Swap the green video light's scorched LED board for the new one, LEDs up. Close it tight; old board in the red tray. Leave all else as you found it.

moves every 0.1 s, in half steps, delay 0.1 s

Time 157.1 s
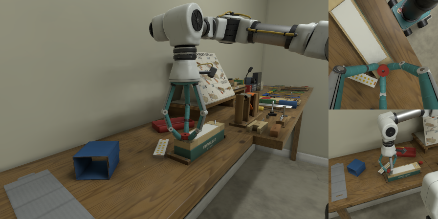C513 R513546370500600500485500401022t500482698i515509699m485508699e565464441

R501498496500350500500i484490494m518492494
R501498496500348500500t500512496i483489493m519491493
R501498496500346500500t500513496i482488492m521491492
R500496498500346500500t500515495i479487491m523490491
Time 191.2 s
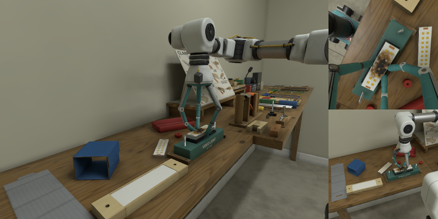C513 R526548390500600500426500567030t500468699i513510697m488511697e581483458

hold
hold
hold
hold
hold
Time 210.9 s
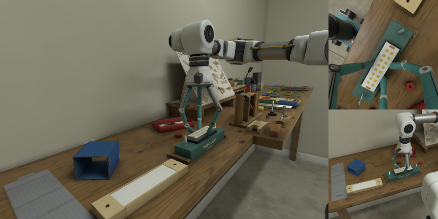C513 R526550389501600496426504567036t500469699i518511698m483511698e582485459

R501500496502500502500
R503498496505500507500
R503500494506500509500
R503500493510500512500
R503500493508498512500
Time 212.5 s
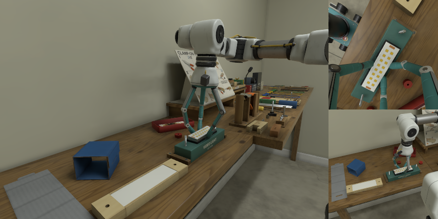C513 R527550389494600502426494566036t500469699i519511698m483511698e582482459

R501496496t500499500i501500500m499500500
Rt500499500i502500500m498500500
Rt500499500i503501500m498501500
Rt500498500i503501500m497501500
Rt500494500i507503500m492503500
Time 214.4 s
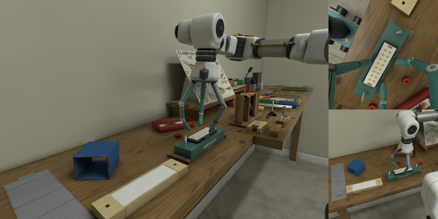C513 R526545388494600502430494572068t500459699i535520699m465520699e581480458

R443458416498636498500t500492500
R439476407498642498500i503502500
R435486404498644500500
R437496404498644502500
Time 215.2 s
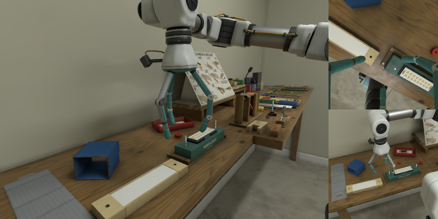C513 R509537362501600503564496577094t500447699i546527699m454526699e555468431

R441530407497642504500
R442540411499642504500
R447548416499640504500
R457554430499626504500
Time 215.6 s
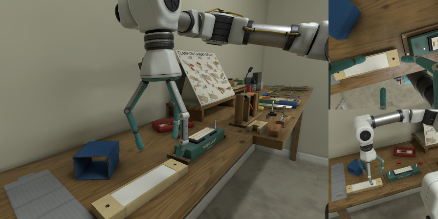C513 R497542344502600501600498494094t500447699i546527699m454526699e546468417

R468552447499608504500
R480538468499570504500
R491518484500536502500
hold
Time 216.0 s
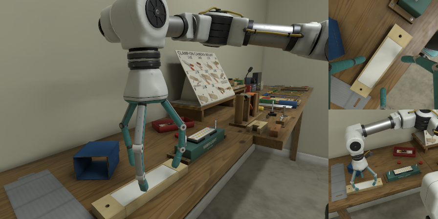C513 R490551334501600500576499435094t500447699i546527699m454526699e542470407

hold
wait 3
R502498500
hold
hold
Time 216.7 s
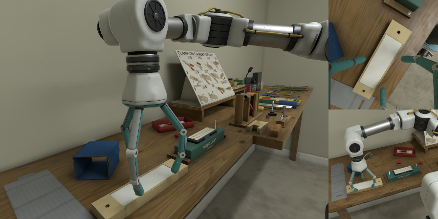C513 R490552334500600500572499431094t500447699i546527699m454526699e541470406

R504516501
R504534501
R504546501
R502542500t500503500i498498500m503499500
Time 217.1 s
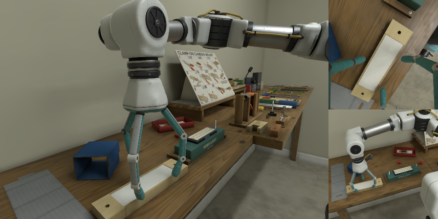C513 R490554334500600500572499431094t500447699i546527699m454526699e541472407

R502528498t500508500i493496500m508496500
Rt500512500i490494500m511494500
Rt500501500i499499500m501499500
Rt500505499i493496499m507496499
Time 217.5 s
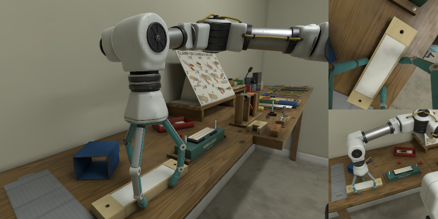C513 R490560334500600500572500431076t500455700i539522699m462522699e541474407

Rt500512498i486492498m514492498
Rt500519497i477487496m523487496
Rt500518498i483488497m517488497
Rt500523496i488486497m512486497
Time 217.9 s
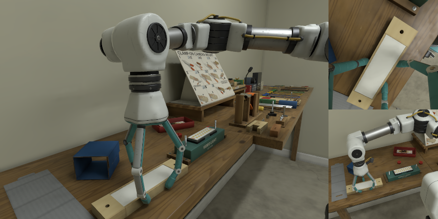C513 R490560334500600500572499431061t500457699i527520698m474520698e541475407

R500490498t500518498i498488499m503488499
R500482498t500514499i503490500m497489500
R500468498t500511499i505493500m495492500
R502462498t500509499i506495500m494495500
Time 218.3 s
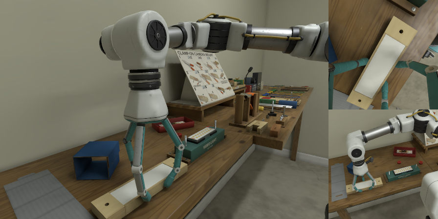C513 R490559334500600500572499431061t500456699i527520699m474520698e541474407

R502468500t500509499i506497500m494496500
Rt500510499i504495500m496495500
Rt500517497i499490499m501490499
R500496498t500522496i492485497m508485497
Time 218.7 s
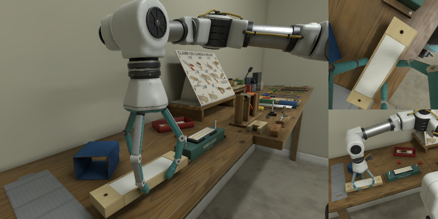C513 R490554334500600500572499431065t500456699i530520699m470520699e541472407

Rt500524496i490483497m511483497
Rt500521497i492483497m509484497
R504484501t500519497i495485498m505486498
R505460505t500517498i498487499m502487499
R514434523t500517498i499488499m501488499
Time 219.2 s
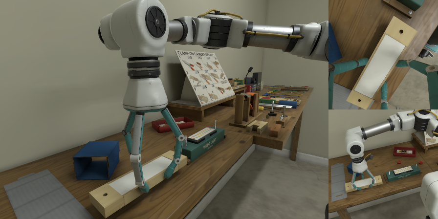C513 R490554334500600500572499431063t500456699i529519699m471519699e541471407

R527412550t500516498i499489499m500489499
R541410581502498500500e550444579
R554418610m501489499
R564438631t500517498i498488499m502488499
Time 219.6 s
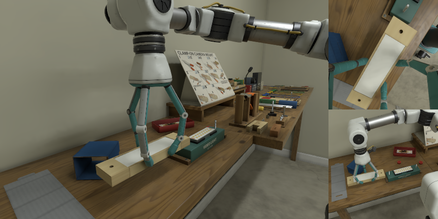C513 R494542341500600500573500431064t500455699i530519699m471519699e546464414

R570456640500498500500
R572474644500496500500
R572488644
R570502642i499489499m501489499
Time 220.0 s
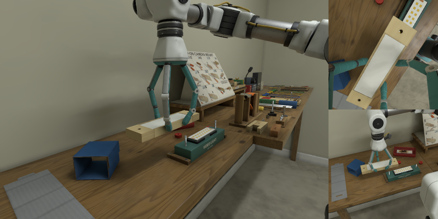C513 R503534361499600500573501432064t500455699i530519699m471518699e560459434

R566514633500498498500
R557524615t500516498i499490499m500490499
R545530592502498498500
R531528561
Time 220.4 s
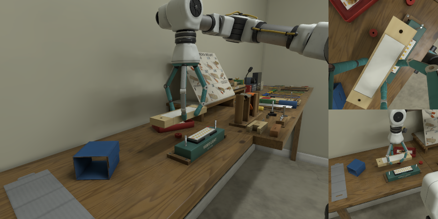C513 R515535388499600499574500433064t500455699i530519699m471519699e578462452

R517518530
hold
hold
hold
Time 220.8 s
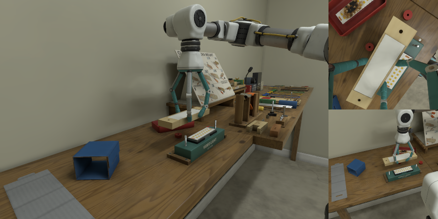C513 R520539396499600500575500434064t500455699i530519699m471519699e584465457

hold
hold
R498498498
hold
R499498496
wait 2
R518498479
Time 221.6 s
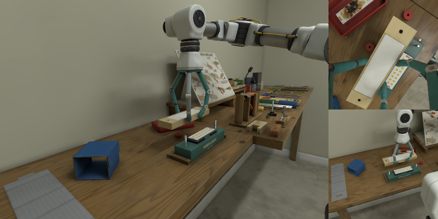C513 R519539396500600500575500434064t500455699i530519699m471519699e584465457

R537500465498500500500
R552502451
R555504448498498500500e508492502
R547504456498498498500e502496500
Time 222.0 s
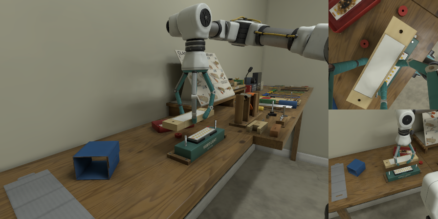C513 R524539391500600500575500434064t500455699i530519699m471519699e584465457

R535504466e502498500
R520508480
R508508489
R503510494
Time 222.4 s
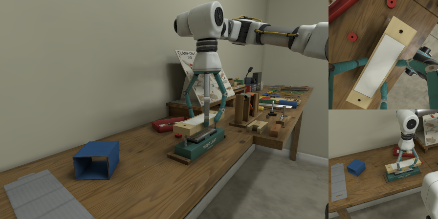C513 R531540386500600499575499434064t500455699i530519699m471519699e584464456

R501510496
R501510496
R498508498
hold
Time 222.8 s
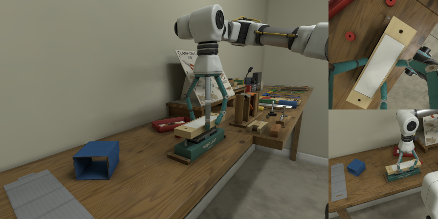C513 R531542385501600499575499434064t500455699i530519699m471519699e584465457

R498502498
R501500496
hold
hold
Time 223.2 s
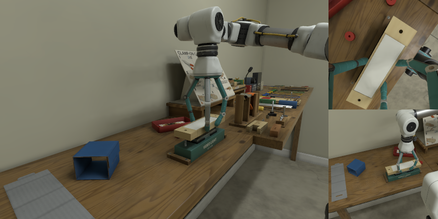C513 R531543385501600499575499434064t500455699i530519699m471519699e583466457

hold
R500520498
R500542498t500512499i499494499m501494499
R500544498t500504500i500498500m500498500
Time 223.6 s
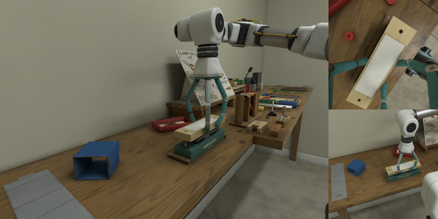C513 R531545385501600499575499434064t500455699i530519699m471519699e583466457

R498528498t500499500i501500500m499500500
Rt500499500i501500500
R501502496t500499500i502501500m498501500
Rt500498500i503501500m497501500
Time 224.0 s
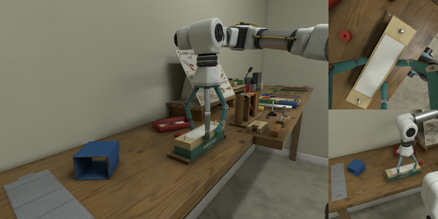C513 R531550385501600499575499434067t500453700i531520699m470519699e582469457

Rt500495500i508503500m492503500
Rt500491500i512506500m487506500
Rt500494500i510505500
Rt500499500
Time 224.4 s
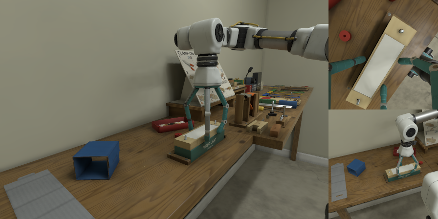C513 R531550385501600499575499434087t500445700i541524699m460524699e582469457

R501488496t500503500
R501470496t500504500i501500500m499500500
R503450507500490500500t500504500i495497500m505496500
R508436524500470500500t500508500i490494500m510494500
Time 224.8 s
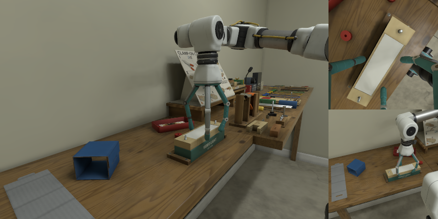C513 R531549385501600499575499434090t500447700i544526699m456526699e583468457

R517438548500450500500t500512500i490494500m510494500
R525448570502436500500t500512500i490494500m510494500
R532466588502428500500t500512500i490494500m510494500
R534482596502426500500t500512500i490494500m510494500
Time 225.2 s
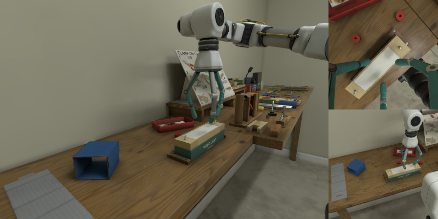C513 R534538394501600499591499458061t500461700i531518699m469518699e590466460

R535498601500424500500t500503500i498498500m503499500e600526542
R535510601500424500500t500508498i491494498m510495498
R534524596502426500500t500504500i498499500m502499500
R531536590502428500500t500507499i493496499m507496499
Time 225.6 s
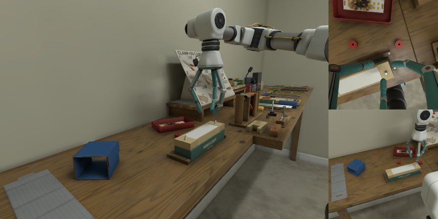C513 R540538411500600499600500501039t500472699i522512698m479513698e606470467

R526548574502434500500t500500501i502501501m497501501
R521556559502440500500i502501501
R515558540502448500500
R508554522502456500500
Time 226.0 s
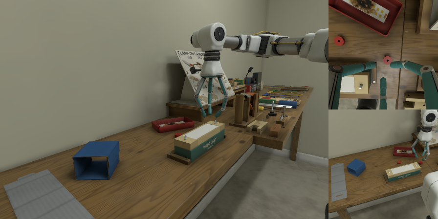C513 R544546424500600500593500538039t500474700i522513699m478513699e618477471

R504540511502468502500
R502522502
R500508498500492500500
hold
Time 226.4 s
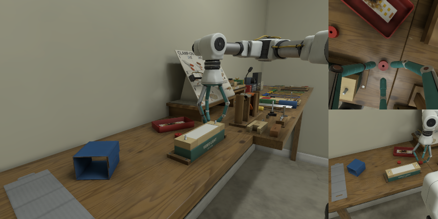C513 R545553427499600500585500553040t500473700i523513700m477513699e621482472

hold
hold
R500514498t500502500i498499500m502499500
R498528498t500506498i493496498m506497498
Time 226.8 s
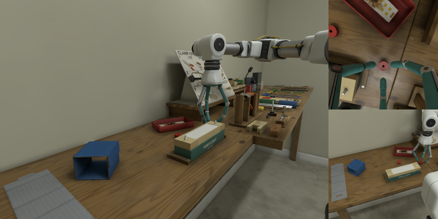C513 R545553427500600500584500554040t500473700i523513700m477513699e621482472

R498538498t500502500i499499500m501499500
R498534498t500505499i494497499m505497499
R500522498t500500501i500500501m499500501
Rt500504501i497498501m503499501e510500502
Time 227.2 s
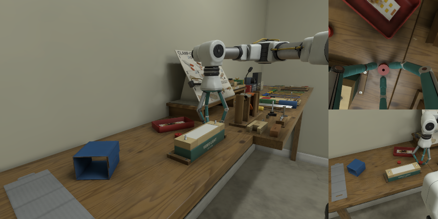C513 R545559427500600500584500554032t500477699i519511699m481511699e620484472

Rt500503501i497498501m502499501
Rt500505500i496498500m504498500
Rt500502499m502499499
Rt500509497i489494496m511494496
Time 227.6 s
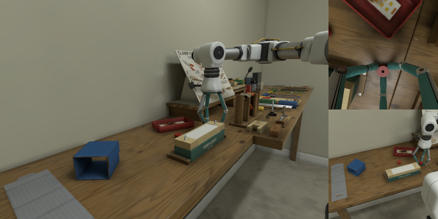C513 R545560427500600500584500554024t500482700i515509700m483510700e621484472

Rt500516494i480488491m519489492
Rt500519493i475486489m524486490
Ri477487490
Rm524485490
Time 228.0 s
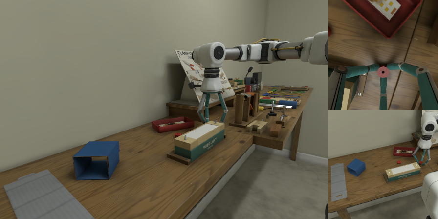C513 R545560427500600500584500554021t500484698i514508699m484510699e621484472

Ri477487490
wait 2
R499486496
R499472496500492500500
R499446494500454500500
R500426492500408500500
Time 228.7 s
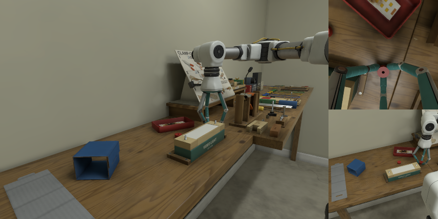C513 R545559427500600500584500555020t500485698i513508699m484510699e621484472

R499414484500374500500
R499412473502360500500t500516495i476488490e491470496
R498416459502356500500e481468494
R498422447500354500500e473470493
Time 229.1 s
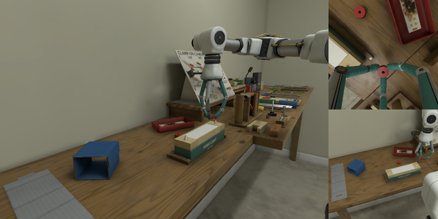C513 R544546425500600500537500593020t500485698i513508699m484510699e619479471

R497436432500354500500e459480490
R497450424500356498500e451488490
R497466420500362500500e447494488
R497480424500376500500
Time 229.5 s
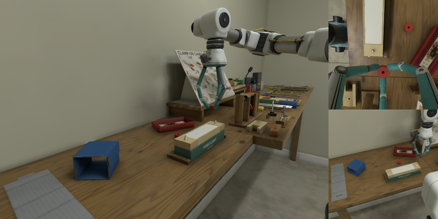C513 R544535415499600500455500589020t500484698i513508699m484509699e612475470

R499488445500416500500
R500494469500456500500
Ri477488490m525486490
hold
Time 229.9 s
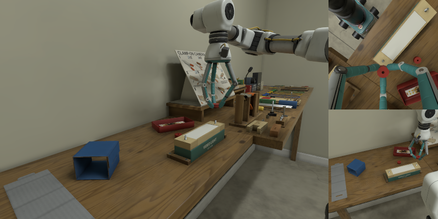C513 R544532405499600500414499552020t500484698i513508699m484509699e605474468

hold
hold
R500514492500500498500
R498528487
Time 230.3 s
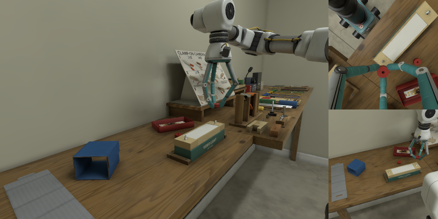C513 R544532405499600500414500550020t500484698i513508699m484510699e605474468

R498542487
R500546492
R501540494
R501532496500492500500
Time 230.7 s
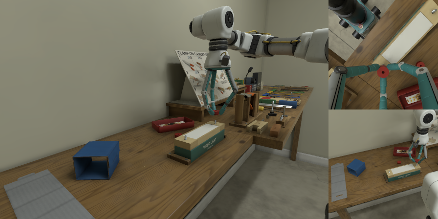C513 R543538404500600500414500550020t500484698i513508699m484510699e603477468

R501520496500452502500
R503512496500406500500e507514503
R504506499500370500500
R504504499502364500500i476489490m526486489
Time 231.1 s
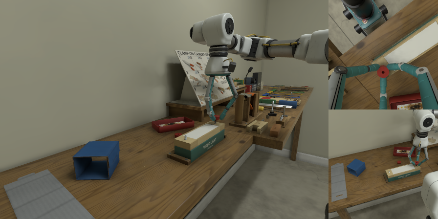C513 R544543404500600500402500520020t500484698i513508699m484510699e603481468

R502502498500400500500
R500502498500444500500
hold
hold
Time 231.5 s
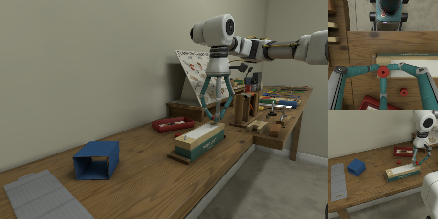C513 R544544404500600500406500467020t500485698i513508699m484510699e603483468

hold
R501496496
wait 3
R501496496
hold
Rt499515495
hold
hold
R501500496
R501504496
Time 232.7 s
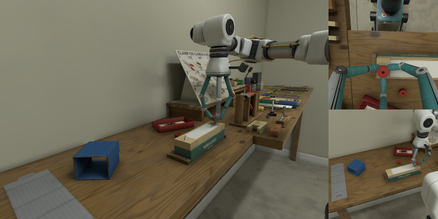C513 R544543404500600500406500466020t500485698i513508699m484510699e603483468

R501506496
R501508496500508500500
R500504498500548500500
R498502498500594500500e508492502
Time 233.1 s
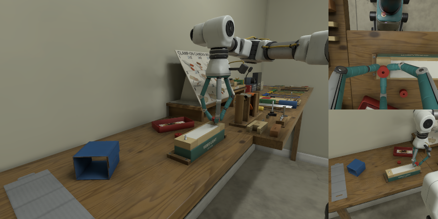C513 R544545404500600500405500469020t500485698i513508699m484510699e603484468

R498500500500628500500
R498498500500642500500
R498496500500648500500e512484502
R498496500500650500500t499514496i475490490m526485488
